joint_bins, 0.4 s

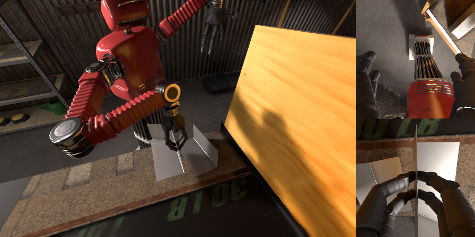R joints 96 58 -87 125 -107 103 19, 457 -308 1260, 30 -30 -90, -71 -70 -1, 0, tips 18 -5 145, 18 6 146, -18 6 145, -18 -6 145. L joints 132 30 -93 92 -53 105 -24, 411 121 1505, 0 0 -100, 0 -100 0, 126, tips 18 74 147, 18 -74 147, -18 -74 147, -18 74 147. Torso joints 657. Camera 650 -603 1852, -34 55 -76, 87 50 -2

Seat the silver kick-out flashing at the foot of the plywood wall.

131 121 131 124 132 131 130 0 128 128 128 128 128 128 128 128 128 128 128 128 128 128 128 128 128 128 128 255 128 128 128 128 128 128 128 128 128 128 128 128 128
